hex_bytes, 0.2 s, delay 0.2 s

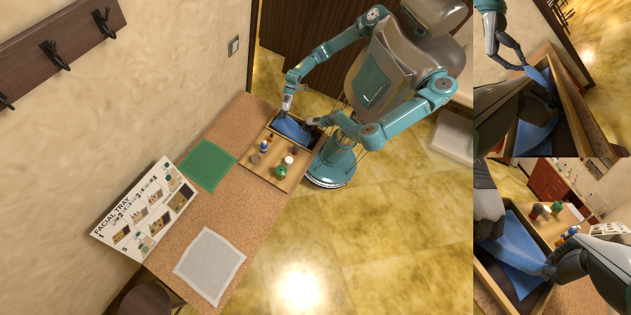R 292 1134 877, 0 100 0, -38 0 -93, 0, tips 17 42 122, 21 58 125, 6 57 125. L 449 1200 818, 0 100 0, 92 0 -40, 0, tips 16 -45 121, 22 -57 124, 4 -55 123. Base. Camera 1223, 1 89 46, 100 -1 0

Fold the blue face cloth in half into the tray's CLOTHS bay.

8028017E680F817800FFF8008008008008008008008008007D98007BA800800800FFF8037F07F9800800800800814807800800800
